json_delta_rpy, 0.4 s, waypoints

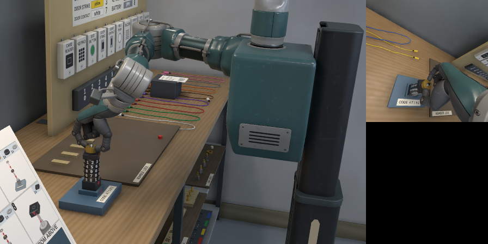R 434 14 131, -1 1 -100, 94 -35 -1, 12, tips 17 28 107, 18 66 107, 6 45 62, -10 43 56, -22 42 51. Base. Camera 16 1088 605, 17 -93 -32, -98 -20 6

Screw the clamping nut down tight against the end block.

{"arm": {"position": {"x": 0.6, "y": -0.6, "z": -2.7}, "rotation": {"roll": -0.2, "pitch": 0.3, "yaw": 23.4}, "grip": 0.19, "thumb": {"thumb_x": -0.6, "thumb_y": -4.3, "thumb_z": 0.2}, "index": {"index_x": -1.2, "index_y": 4.1, "index_z": 0.0}, "middle": {"middle_x": 0.0, "middle_y": 0.0, "middle_z": -0.1}, "ring": {"ring_x": -0.1, "ring_y": -1.4, "ring_z": 0.0}, "little": {"little_x": 0.4, "little_y": 0.0, "little_z": -0.1}}, "base": {"forward": -0.1, "left": -0.2, "turn_left": 0.0}}
